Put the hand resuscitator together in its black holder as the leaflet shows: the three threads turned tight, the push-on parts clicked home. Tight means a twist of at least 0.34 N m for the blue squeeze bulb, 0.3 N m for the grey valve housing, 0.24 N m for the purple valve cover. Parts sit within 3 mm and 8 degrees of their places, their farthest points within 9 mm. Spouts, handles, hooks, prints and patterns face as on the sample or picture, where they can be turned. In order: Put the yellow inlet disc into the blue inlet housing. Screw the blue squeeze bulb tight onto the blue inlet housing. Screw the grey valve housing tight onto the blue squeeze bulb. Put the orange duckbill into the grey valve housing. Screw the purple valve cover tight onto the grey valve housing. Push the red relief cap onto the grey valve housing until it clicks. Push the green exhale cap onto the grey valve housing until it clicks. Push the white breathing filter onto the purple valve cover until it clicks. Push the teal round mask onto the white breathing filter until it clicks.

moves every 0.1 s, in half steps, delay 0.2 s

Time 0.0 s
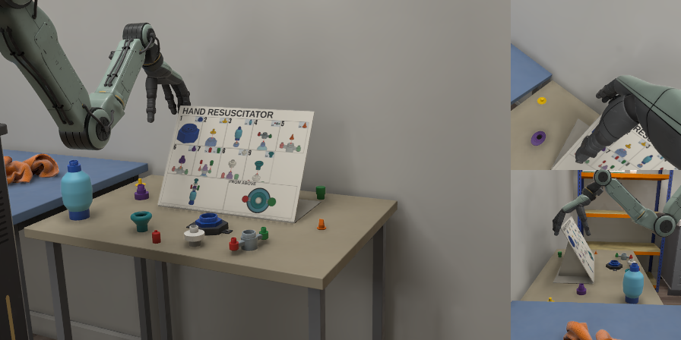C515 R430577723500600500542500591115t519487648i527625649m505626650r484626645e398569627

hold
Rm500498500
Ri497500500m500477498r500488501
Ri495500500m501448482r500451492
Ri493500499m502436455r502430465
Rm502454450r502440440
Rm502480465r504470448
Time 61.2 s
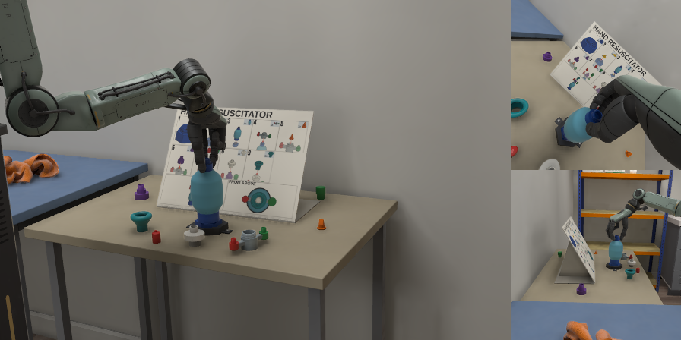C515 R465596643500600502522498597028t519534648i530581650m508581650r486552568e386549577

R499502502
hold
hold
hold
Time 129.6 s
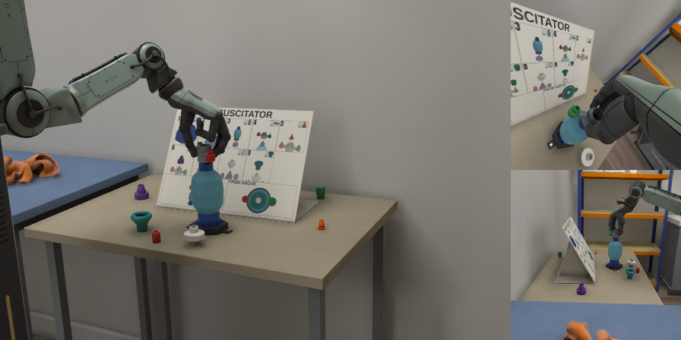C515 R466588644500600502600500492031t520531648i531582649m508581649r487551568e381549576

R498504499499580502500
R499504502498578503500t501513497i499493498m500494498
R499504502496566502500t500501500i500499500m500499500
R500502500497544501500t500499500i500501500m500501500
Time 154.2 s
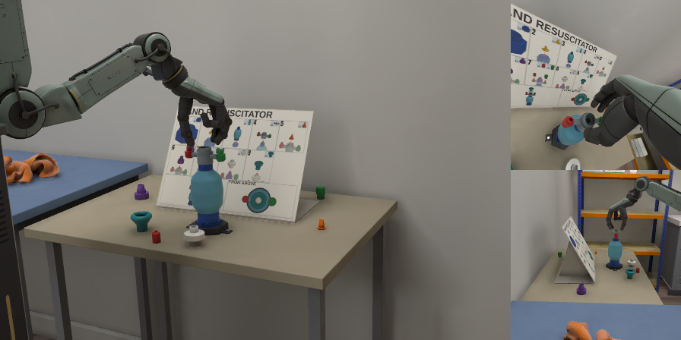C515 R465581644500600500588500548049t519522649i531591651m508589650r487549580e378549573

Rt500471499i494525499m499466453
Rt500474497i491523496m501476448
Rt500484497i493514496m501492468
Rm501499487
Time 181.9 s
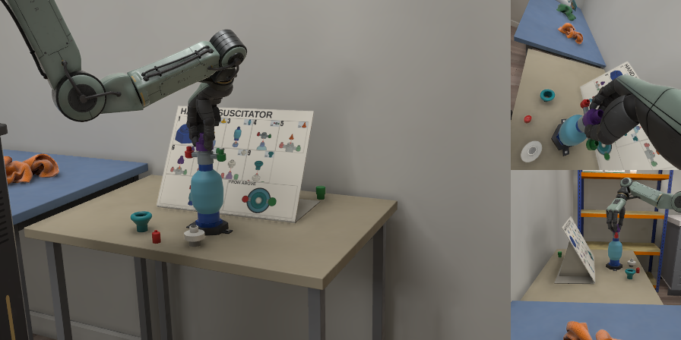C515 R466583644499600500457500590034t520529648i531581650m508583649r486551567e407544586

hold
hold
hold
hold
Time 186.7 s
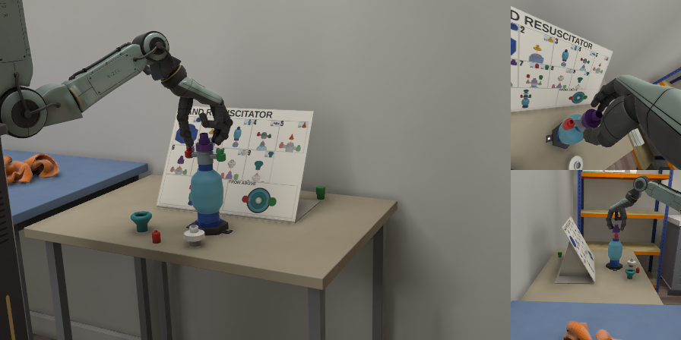C515 R465581644500600500583500555051t520521649i531591650m508591650r486548579e378549573

R501500498500440500500
R500500500499438502500
R500500500499434502500
R501500498500432500500
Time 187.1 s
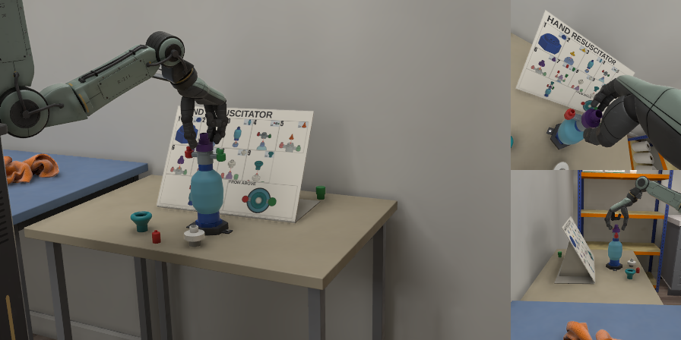C515 R465581644500600500554500584051t520521649i531591650m508591650r486548579e382549575

R503500499500428500500
R502500501499424502500
R500502500499418502500t500501500i500499500m500499500
R501506498499412502500
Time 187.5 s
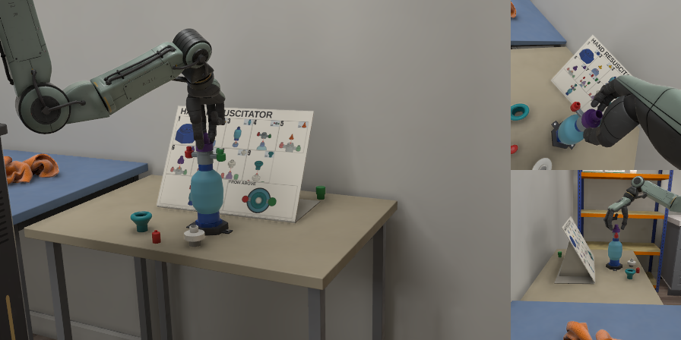C515 R465581644501600500494500600051t520521649i531591650m508591650r486548579e394547580

R503508499499420502500t500504500i500496500m500496500
R502508501499436502500t500507500i500493500m500493500
R499506502499458502500t500509500i500490500m500491500
R497502501499482502500t500510500i500494500m500495500
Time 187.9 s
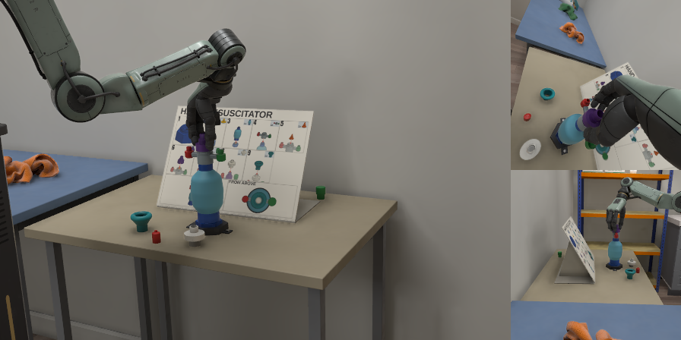C515 R466583644500600501446500584043t520525649i531587650m508587650r486548579e409543587

Rt500502499i500497499m500498499
Rt501512497i499494498m500495498r500501498
Rt502521494i498489497m499490496r500500496
Rt502525493i498488497m499489496
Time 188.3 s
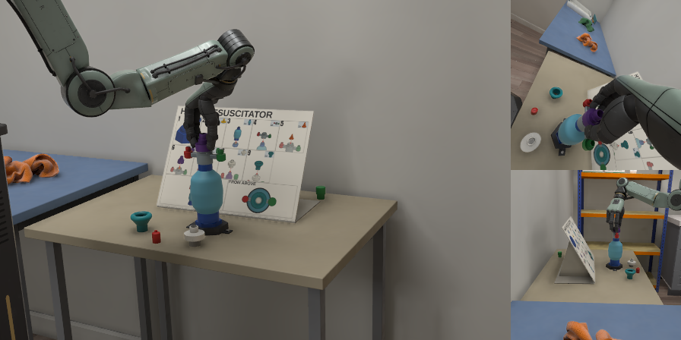C515 R466583644500600500440500580036t520528648i531583650m508584650r486549578e412542588

R500500500500504500500t502525494i498486497m499488496r500500497
R500500500500520500500t502524494r500500497
R500500500500542500500r500500497
R498500499498566499500r500501497
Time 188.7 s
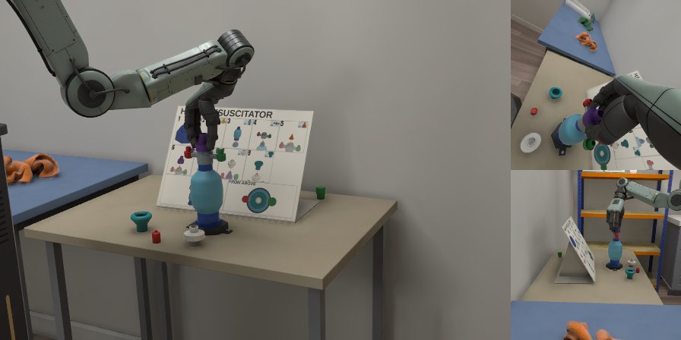C515 R466583644500600500445500584034t519529648i531583650m507583649r486549574e410542587

R498500499500582500500r500501497
R498500499500586500500
R498502499501584498500r500501497
R498502499501578498500
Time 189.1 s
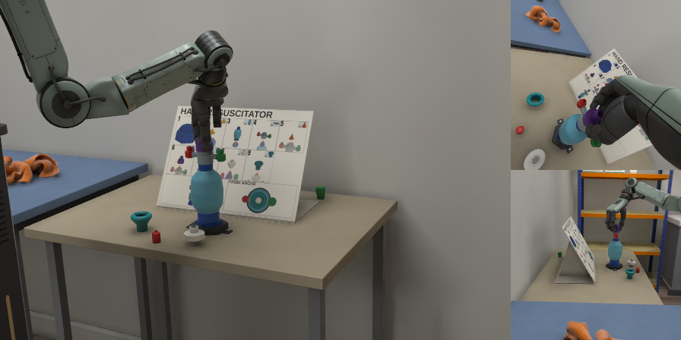C515 R466583644499600499499501600034t519529648i531583650m507583649r486549570e396547581

R498500499501570498500
R499502502499566497500r500502499
R499502502498564499500
R500500500500562500500
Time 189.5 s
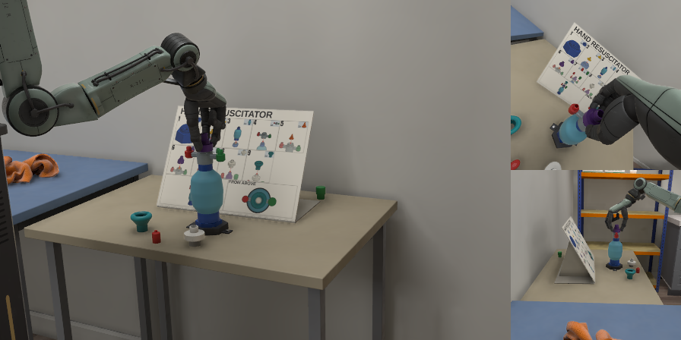C515 R465583644499600500552500586034t519529648i531583650m507583649r486551568e382549575

R500500500501558498500
R499500502499558497500
R499502502498558499500
R500502500500558500500
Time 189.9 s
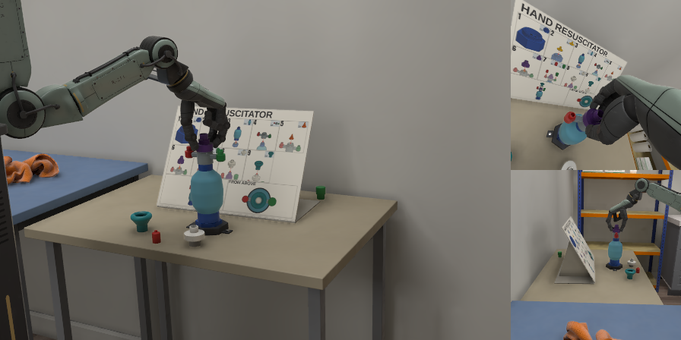C515 R465583644500600500585500553034t519529648i531583650m507583649r486552568e377549573

R500500500500560500500
R499500502500562500500
R499502502500566500500
R500502500500568500500
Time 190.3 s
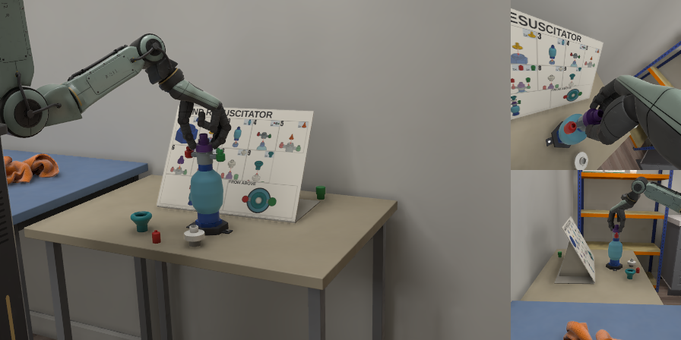C515 R465583644500600501600500504034t519529648i531583650m507583649r486552568e380549575

R502502501499572502500t504524493i498486496
R501502503499578502500
R501502503499574502500t502512497i499493498m500494498
R502500501499562502500t499500500i500500501m500500501
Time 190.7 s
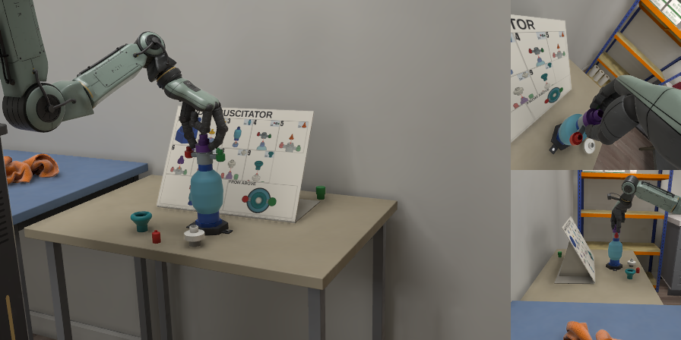C515 R465583644501600501590500456034t519529648i531583650m507583649r486552568e387548586

R500500500499542502500t500499500i500501500m500501500
Ri500501500m500501500
Rt501500500i500501500m500501500
R500500500500500500500t501500500i500502500m500501500
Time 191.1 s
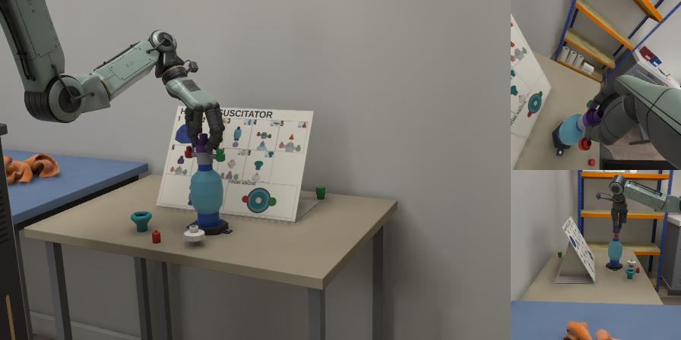C515 R465583644500600501571500430038t518527648i531584650m507585650r486552568e392546594

R500500500t501496500i500505500m500505500r500499501
Rt501496500i500505499r500498505
Ri500503500m500503500r500497508
Rt500499500m501500500r500497508
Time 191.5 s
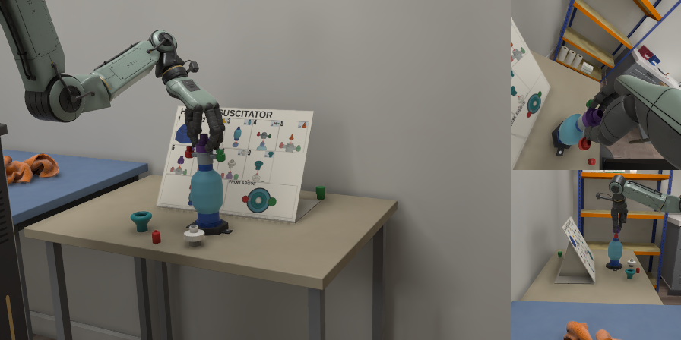C515 R465583644501600501571500429045t519524648i531589650m507589650r486551569e392546594

R500498500500488500500t500498500i500502500m501502500r500499506
R500494500500468500500r500500504
R498492499500448500500m500502500
R499492497500430500500
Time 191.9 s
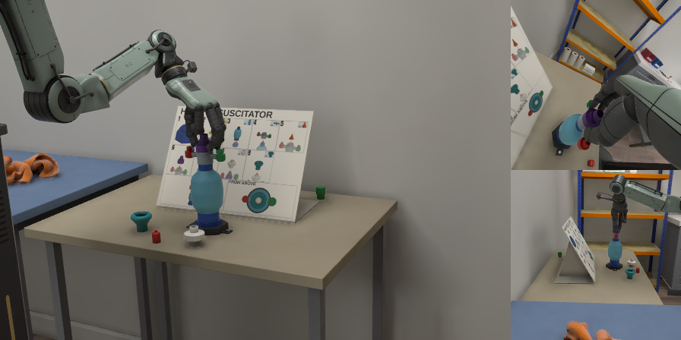C515 R466583644500600500579500438050t519522648i531591650m508591650r486549578e391546591

R499494497500422500500
R500496500501426498500
R500500500501430498500
R500502500503432499500
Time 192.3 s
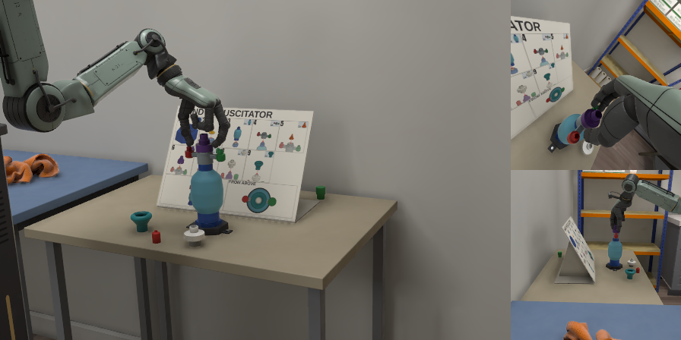C515 R465582644500600500600500495051t519521648i531592650m508591650r486549579e383548580

R500500500502436501500
R501498498500440500500
R501500498501440498500
R501502498503440499500
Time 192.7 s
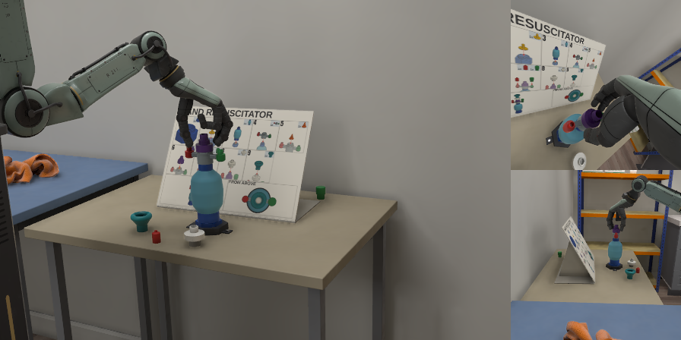C515 R465581644500600499590501543051t519521648i531592650m508591650r486549579e378549574

R500500500502442501500
R500500500500442500500
R501500498500440500500
R501500498500436500500
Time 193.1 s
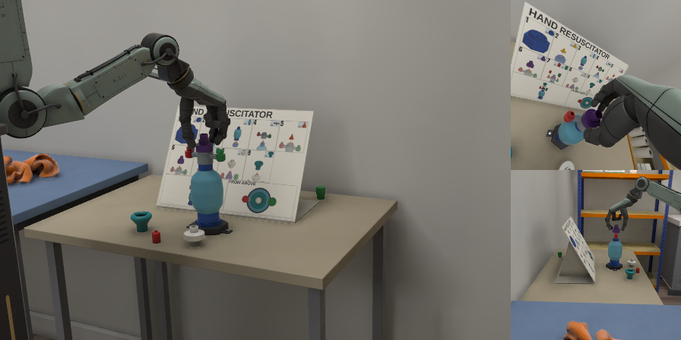C515 R465582644500600500567500574051t519521648i531592650m508591650r486549579e379549574

R501500498500434500500
R502500501500430500500
R502500501499424502500
R503502499499418502500
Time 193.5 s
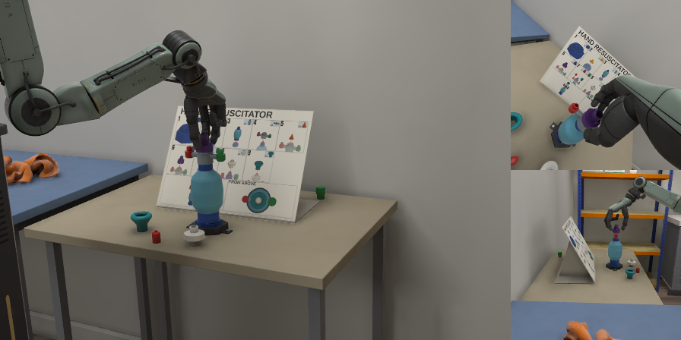C515 R465582644501600500514500599051t519521648i531592650m508591650r486549579e389548578

R503504499499414502500t501504500i499498500m500498500
R500506500499416502500t500502500i500498500
R500506500499430502500t500505500i500495500m500495500
R500506500499452502500t500507500i500492500m500492500
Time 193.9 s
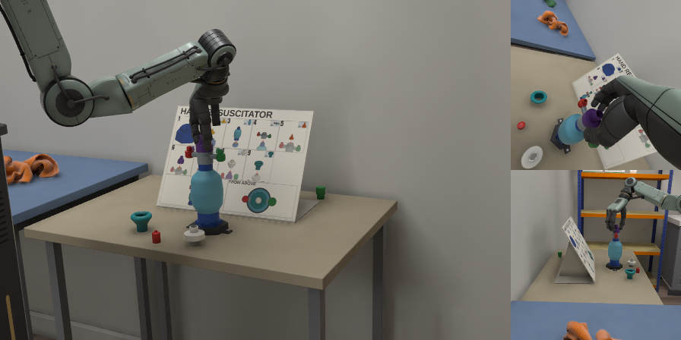C515 R466583644500600501453500588047t520524648i531590650m508589650r486549579e406544585

R499504502497476501500t500510500i500490500m500490500
Rt500508500i500495500m500499500
Rt500505499i500498499m500498499
Rt501515496i499494498m500493497r500500497
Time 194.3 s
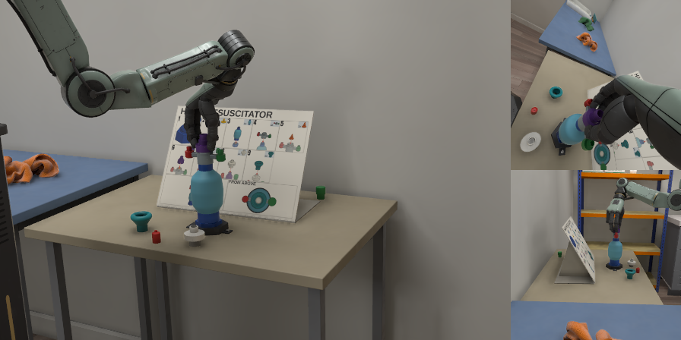C515 R466583644500600500439500580037t520528649i531584650m508584651r486549579e412542588

Rt502523493i498488497m499487496
Rt502523493m499488496r500500496
R498500499500514500500t502524493i498486497m499486495r500500497
R498500499500536500500t502523494i499487497m500486496r500500497
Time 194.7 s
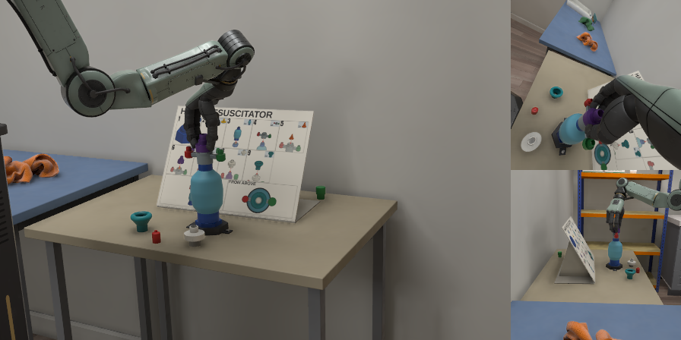C515 R466583644500600500440500580035t520530648i531584650m508584650r487549576e412542588

R500500500500560500500t501517496i499491498m500489497r500500497
R498502499500578500500t502520495i499490498r500501497
R498502499501586498500t502523494i498488497m500487496r500501497
R498502499501584498500t502525493r500501497
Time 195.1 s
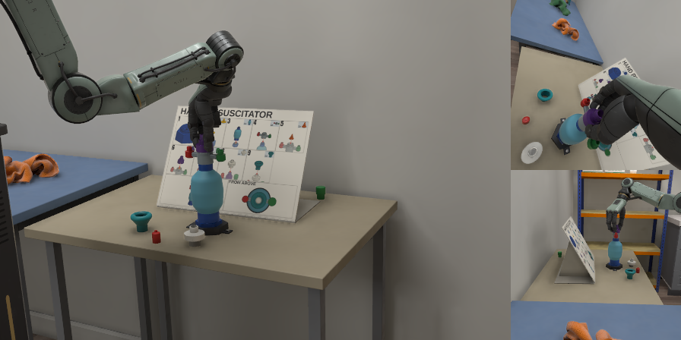C515 R466583644499600499486500599035t519530648i531583650m508584650r486549572e401546583

R498502499500578500500r500501497
R500502500500572500500
R500502500499568497500t503524493m499486495r500501498
R499502502499566497500
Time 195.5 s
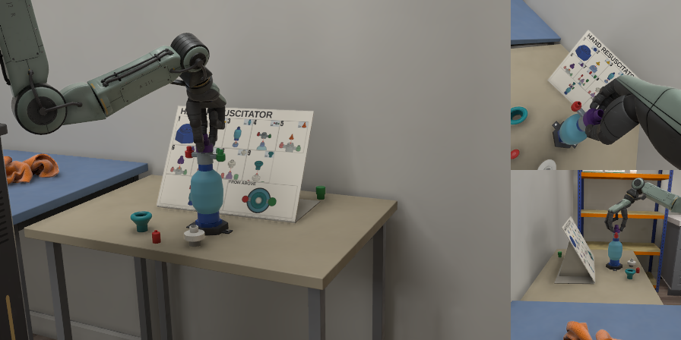C515 R466583644499600500543500590035t519530648i531583650m508584650r486551568e386548577

R497502501500562500500
R498500499500558500500
R500500500498558499500
R501502503498560499500
